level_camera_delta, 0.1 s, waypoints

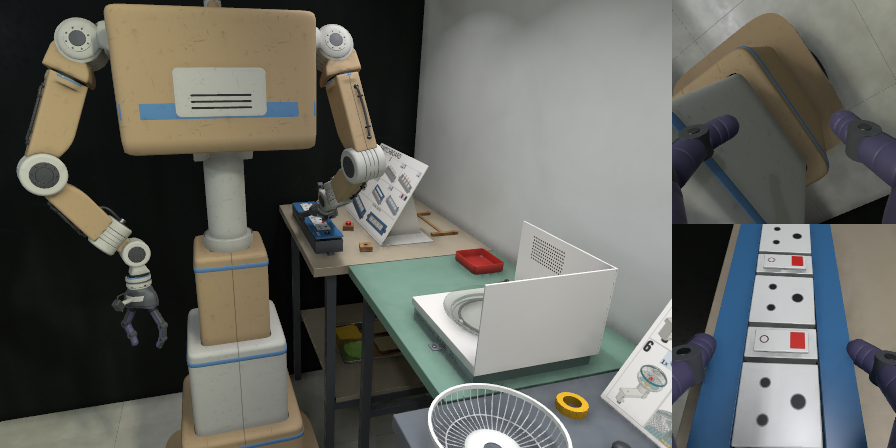R -62 539 1576, -23 55 81, 96 1 27, 82, tips 0 -51 146, 0 48 146. L -478 699 1049, 7 98 -16, -95 11 28, 58, tips 0 38 146, 0 -37 147. Base. Camera 1454, 0 34 94, 100 -1 0

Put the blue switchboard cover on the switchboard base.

R500503500500501499486t500546489i500439476 L500500500500500500501t500501500i500499500 B499500500
